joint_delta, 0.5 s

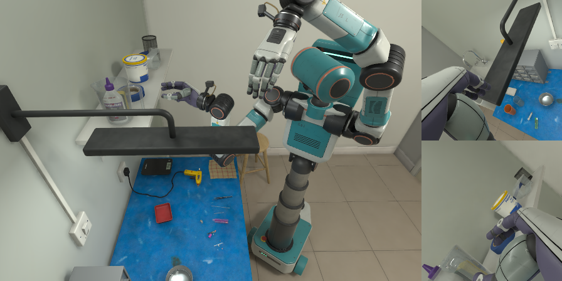R joints 52 17 -1 122 113 95 -78, 445 -460 672, 72 -69 5, -69 -72 1, 53, tips 15 14 122, 24 82 123, 6 82 123, -9 31 78, -18 32 70. L joints 153 -2 -100 49 115 -98 50, 444 -82 811, 0 0 -100, -100 0 0, 93, tips 15 10 122, 21 -103 119, 4 -105 123, -13 -106 119, -28 -102 98. Torso joints 489. Camera 1004 165 1108, -62 -46 -63, -59 81 -1

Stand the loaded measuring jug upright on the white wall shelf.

done
